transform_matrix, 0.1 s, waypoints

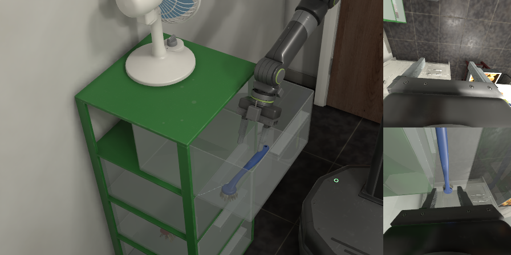R 367 -320 777, 48 1 -88, 1 100 1, 50. L 641 235 1049, 0 0 -100, 0 100 0, 110. Camera 1346 203 1884, -59 -43 -68, -55 83 -5
right matrix: -0.879 0.005 0.476 0.367 0.009 1.000 0.005 -0.320 -0.476 0.009 -0.879 0.777; gripper: 0.050
left matrix: -1.000 0.000 -0.003 0.641 0.000 1.000 0.001 0.235 0.003 0.001 -1.000 1.049; gripper: 0.110

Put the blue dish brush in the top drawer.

right matrix: -0.883 0.007 0.469 0.371 0.007 1.000 -0.003 -0.321 -0.469 0.001 -0.883 0.849
left matrix: -1.000 0.000 -0.001 0.641 0.000 1.000 0.001 0.235 0.001 0.001 -1.000 1.050
